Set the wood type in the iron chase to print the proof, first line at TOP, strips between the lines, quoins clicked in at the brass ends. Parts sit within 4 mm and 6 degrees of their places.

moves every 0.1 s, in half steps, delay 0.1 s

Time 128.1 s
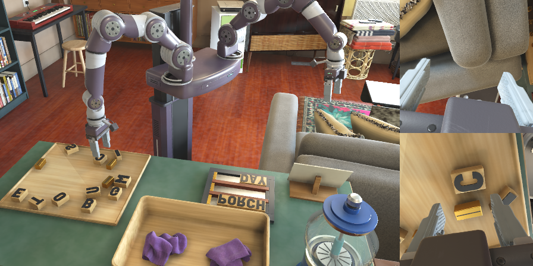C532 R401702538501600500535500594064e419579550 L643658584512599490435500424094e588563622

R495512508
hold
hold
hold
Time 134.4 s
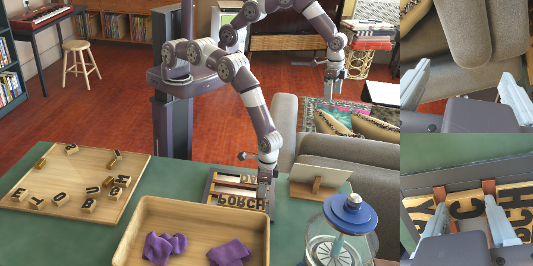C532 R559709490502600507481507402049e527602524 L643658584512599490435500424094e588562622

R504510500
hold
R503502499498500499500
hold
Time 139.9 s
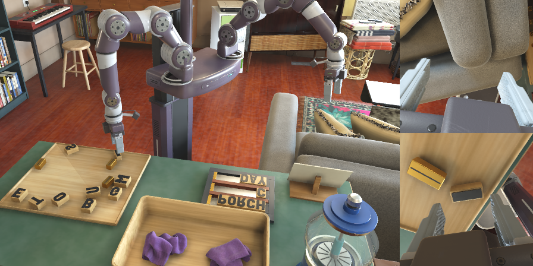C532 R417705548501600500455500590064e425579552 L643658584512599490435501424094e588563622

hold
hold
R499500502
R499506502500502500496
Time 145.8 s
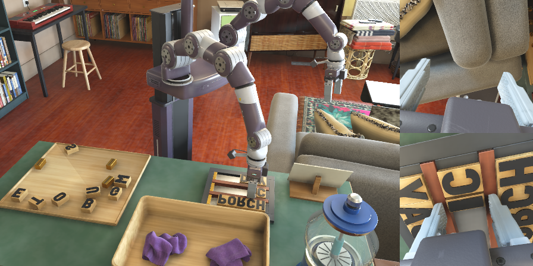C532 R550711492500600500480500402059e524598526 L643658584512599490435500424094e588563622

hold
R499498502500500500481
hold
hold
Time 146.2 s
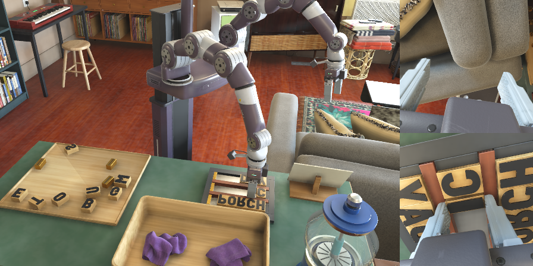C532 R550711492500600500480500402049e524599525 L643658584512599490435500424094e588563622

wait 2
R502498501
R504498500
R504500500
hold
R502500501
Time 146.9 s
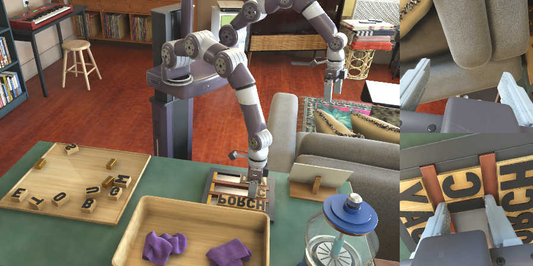C532 R551712492500600500480500402049e525599526 L643658584512599490435500424094e588563622

hold
hold
R499498502
hold
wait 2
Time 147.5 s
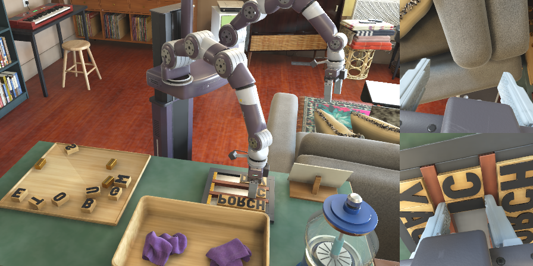C532 R551712492500600500480500402049e525599526 L643658584512599490435500424094e588563622

R499498502500500500510
hold
hold
hold
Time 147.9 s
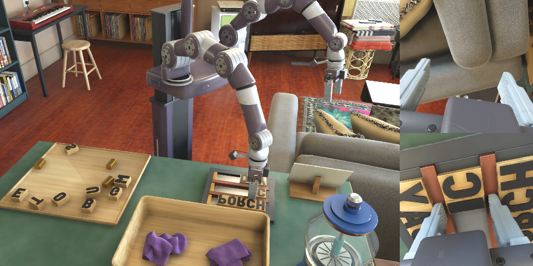C532 R551712492500600500480500402059e525599526 L643658584512599490435500424094e588563622

R499490502
R500468500
R502454501
R502456501
R499468502
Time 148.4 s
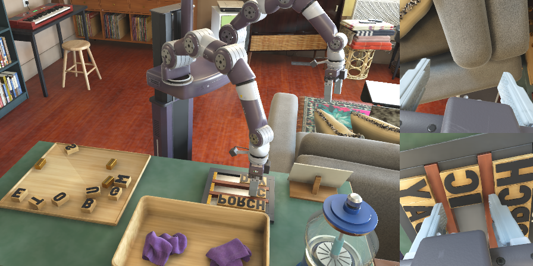C532 R552706492500600500480500402059e524595526 L643658584512599490435501424094e588563622

hold
hold
hold
R499498502
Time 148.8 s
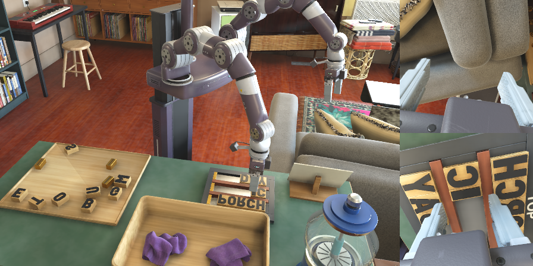C532 R552702492500600500480500402059e524592527 L643658584512599490435500424094e588563622

B498499500
B488493500
B475485501
B465479501
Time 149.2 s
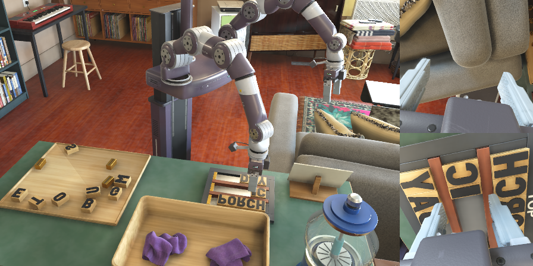C532 R548703493499600500480500402059e518592528 L640659585511599491435500424094e582562624

B464478501
B471482500
B484491500
hold
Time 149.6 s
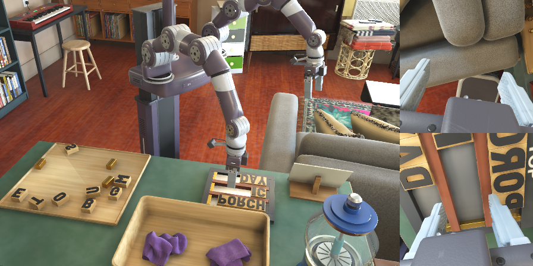C532 R531702495501600500480500402059e506592530 L622656587513599490435501424094e570562625

hold
hold
hold
hold
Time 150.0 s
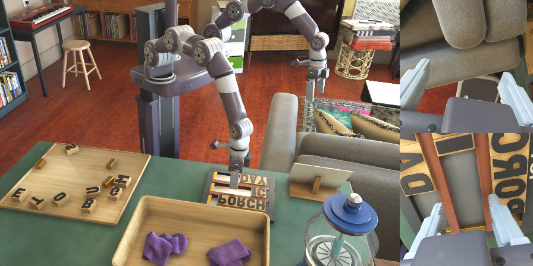C532 R534703495500600500480500402059e505592530 L625658587512599490436500424094e569563626

hold
hold
hold
hold
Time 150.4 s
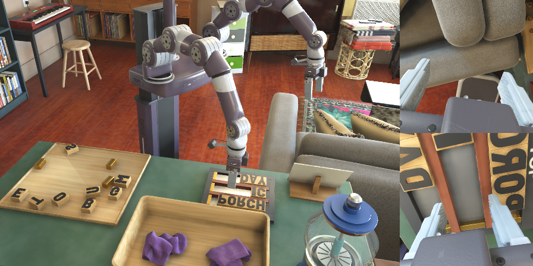C532 R533702495500600500480500402059e505592530 L624658587512599491436501424094e569563626

hold
R475486498500502500505
R451476495500504500500
R417474490500508500500
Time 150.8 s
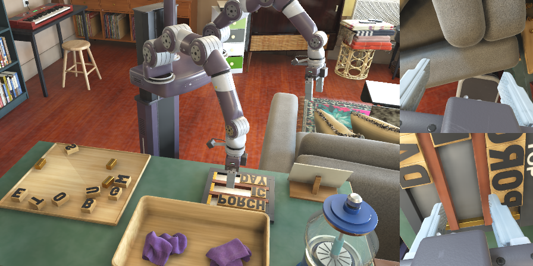C532 R530701495500600500479500402059e504591530 L624658587512599490435500424094e569563626

R386478489500512500500
R369482490500512500500
R363486496500512500500
R361490502501512503500
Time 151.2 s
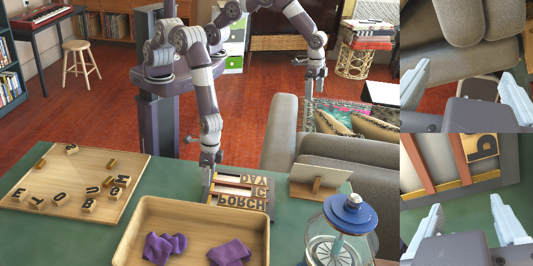C532 R506697493501600500472500404064e491582527 L624658587512599490436500424094e569563626

R361492509501514503500
R363494514501514503500
R361494521501512503500
R362494526501512503500
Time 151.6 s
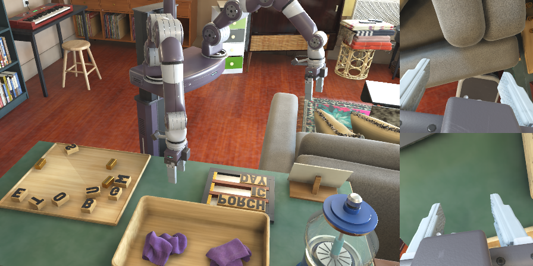C532 R477696494501600500463500407064e473576525 L624658587512599490436500424094e569563626

R365496530499512502500
R365498537500512500500
R367496541502512501500
R370498548501514503500
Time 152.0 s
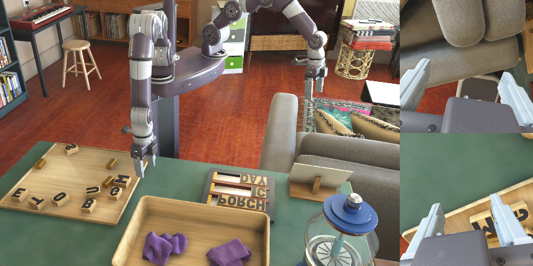C532 R446695502502600500454501411064e449573527 L624658587512599490436500424094e569563626

R371498550501514503500
R374500557501512503500
R375502562501512503500
R377502566501514503500
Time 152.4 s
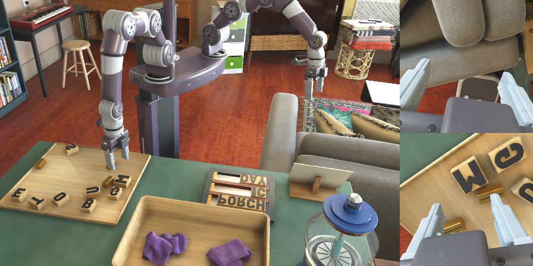C532 R423695511501600499447500415064e434573532 L624658587512599491436500424094e569563626

R379502570501514503500
R385504576501512503500
R386506582501512503500
R389506586502514501500
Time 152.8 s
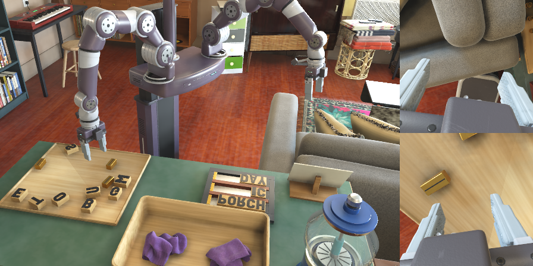C532 R398696526501600499439500421064e417574542 L624658587512599491436500424094e569563625

R391508589503514502500
R397510591502514504500
R407514590501514503500
R422518581501512503500
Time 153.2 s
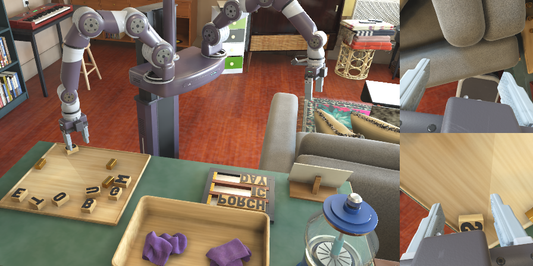C532 R376698544501600499431500427064e402577556 L624658587512599490436500424094e569563625

R438520567502508501500
R463522543502506501500
R482520521
R493512507
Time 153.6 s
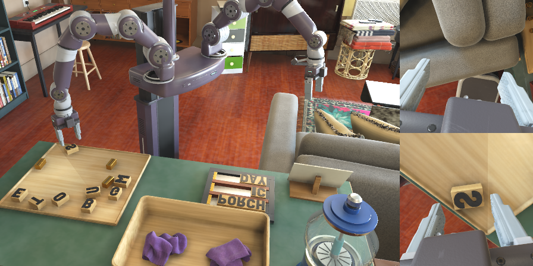C532 R365703556501600499427500432064e394583566 L624658587512599490436500424094e569563625

hold
hold
hold
hold
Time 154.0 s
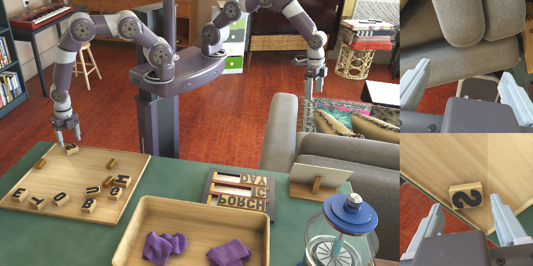C532 R364704556501600500427500432064e393585566 L624658587512599491436501424094e569563625

R498516503502504501496
R498532503501506503500
R499534502
R501524503
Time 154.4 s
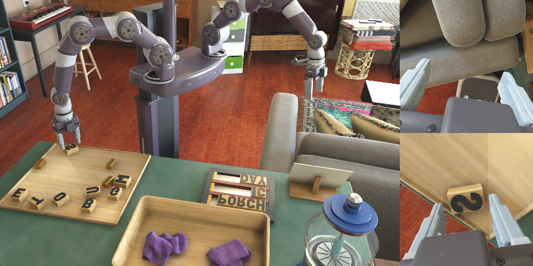C532 R364709557500600500425500434060e392588565 L624658587512599490436501424094e569563625

R501514503
R501506503500500500480
R502502501
hold
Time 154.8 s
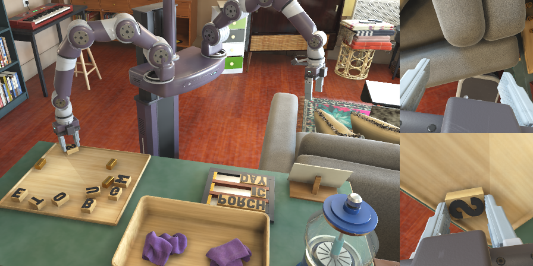C532 R364711557500600500425500434049e391591565 L624658587512599490436501424094e569563625

hold
R502498501
R502478501
R504456498
R518448483500498500500
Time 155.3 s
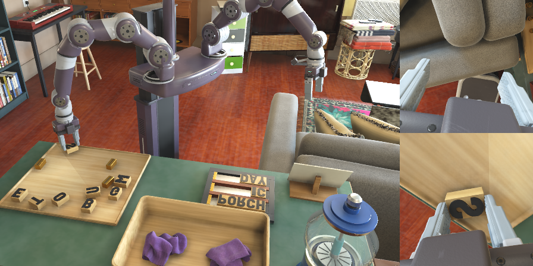C532 R364709557499600500425500434049e392590565 L624658587512599491436501424094e569563625

R535452463501494498500
R560462436501490498500
R583472415501488498500
R597480408501486498500
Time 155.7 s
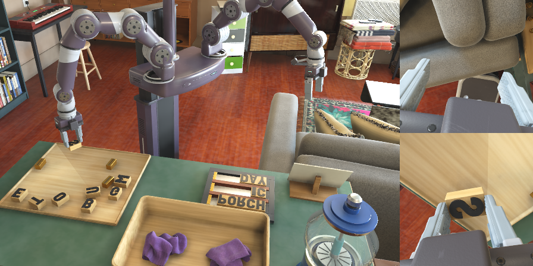C532 R373700547499600501429500430049e398580560 L624658587512599490436501424094e569563625

R603484409501486498500
R606488416502486497500
R608490420500486496500
R613492423499486497500
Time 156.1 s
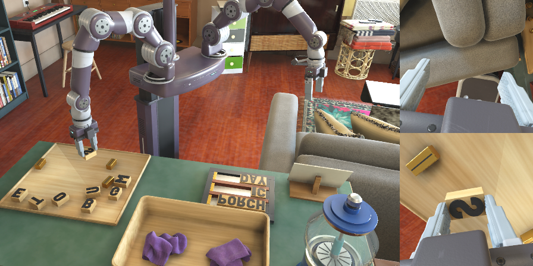C532 R395697528499600504436502423049e412576545 L624658587512599491436501424094e569563625

R616492427499488497500
R618494433500488496500
R622496435500488496500
R623496441499488497500
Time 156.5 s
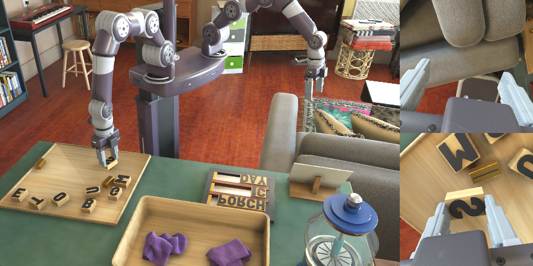C532 R422696510500600505444504417049e433574531 L624658587512599491436501424094e569563625

R625496445499488497500
R628496451500488496500
R629498454502488497500
R631500458502488497500
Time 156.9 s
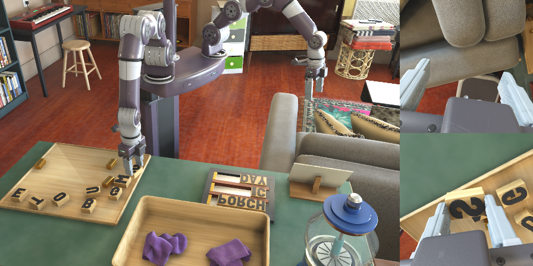C532 R445695500500600506451505413049e447575526 L624658587512599491436501424094e569563626

R632500463500486496500
R634500469500488496500
R637500476500488496500
R636502480500488496500
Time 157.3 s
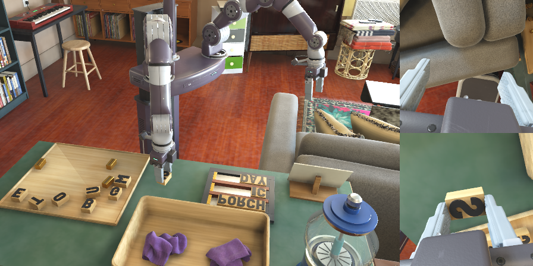C532 R473696493500600507459507409049e466578523 L624658587512599491436501424094e569563626

R638502484500488496500
R638504488500488496500
R638504496500488496500
R637506502500488496500
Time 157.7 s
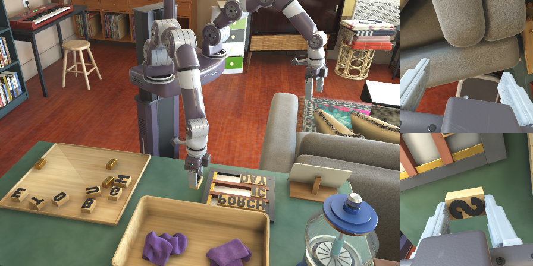C532 R502697489501600508467508406049e483583523 L624658587512599491436501424094e569563626

R636508506500488496500
R635512512500488496500
R630514516502488497500
R610518518502490497500
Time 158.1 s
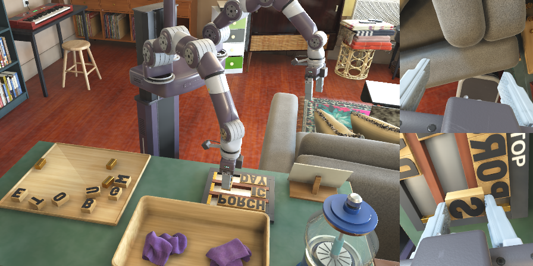C532 R530699491501600509476509403049e499592526 L624658587512599491436501424094e569563626

R585520519500492496500
R549524512
R520522506
R503514502
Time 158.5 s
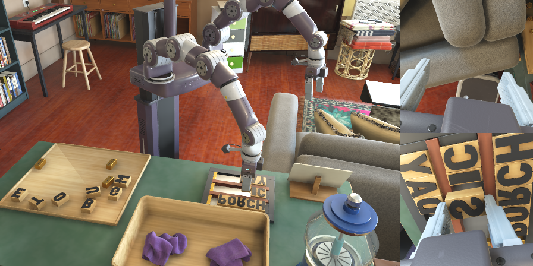C532 R545704493502599510481510402049e509603529 L625658587512599490436500424094e569563626

hold
hold
R499498502
R499500502
R497508501
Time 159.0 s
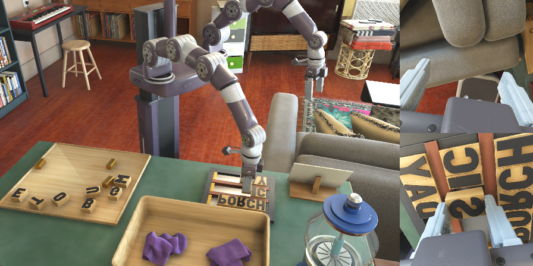C532 R546705493502599510481510402049e509605529 L624658587512599490436500424094e569563626

R496516500
R495512497
R496508495497500501500
R498512499486500503500
